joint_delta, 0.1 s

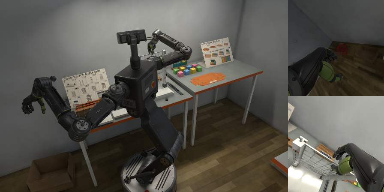R joints 84 133 -57 121 89 -79 29, 195 -575 1167, 1 -4 -100, 78 -62 4, 22, tips 15 28 124, 24 66 126, 6 66 125, -10 41 64, -21 38 57. L joints 113 97 -76 110 80 -87 26, 377 503 1194, 9 2 -100, -96 -26 -10, 56, tips 15 -11 124, 21 -82 125, 4 -83 125, -13 -82 122, -27 -85 109. Torso joints 452. Base. Camera -597 976 1798, 43 -73 -53, -88 -47 -7

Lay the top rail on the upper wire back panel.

R488494538487518476495501t500500500i500501500m500500500r500500501l500500500 L500500500500500500500501t500501500i500500500m500500500r500501500l500500499 B500500500
